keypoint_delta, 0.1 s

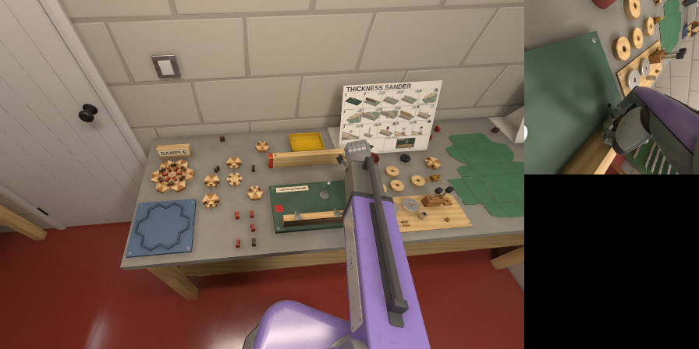R 349 783 439, -28 78 -56, 92 39 8, 0, tips 15 34 120, 16 61 122, 7 35 83, -8 30 75, -17 31 67. Base. Camera 829, 0 80 60, 100 0 0

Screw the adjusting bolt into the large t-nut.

R444490488604533522607512523t501509497i502489497m500498496r500499496l501499496 B500500500
